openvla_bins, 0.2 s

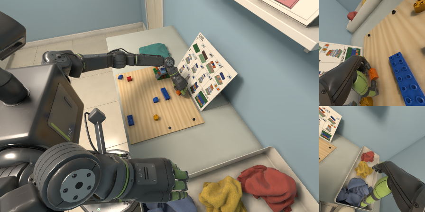R -9 174 377, 3 59 80, 99 -15 7, 96, tips 15 -12 123, 21 106 124, 4 106 125, -13 107 122, -28 104 102. L 135 -87 1067, 17 51 85, -58 -64 50, 21, tips 16 -21 107, 17 -72 108, 6 -44 74, -10 -40 66, -22 -39 60. Base. Camera 820, -3 -60 -80

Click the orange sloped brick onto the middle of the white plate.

128 128 128 128 128 128 255 128 128 128 128 128 128 128 128 128 128 128 128 128 128 128 128 128 128 128 128 128 45 128 128 128 128 130 128 128 128 128 128 128 128 128 128 128 128 128 128
